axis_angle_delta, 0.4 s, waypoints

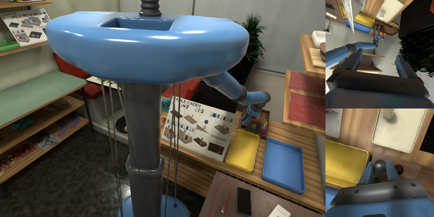R 456 -582 76, -3 33 -94, 100 9 0, 35. L 511 -86 437, -3 -85 -53, 100 -4 0, 94. Base. Camera -708 -158 915, 82 12 -56, 16 -99 2

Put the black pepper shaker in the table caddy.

right position: 0.0 0.0 0.0; rotation: 0.49 -0.87 0.02 0.1; gripper: 4.5
left position: 0.0 0.0 0.0
base: 0.0 0.0 0.0
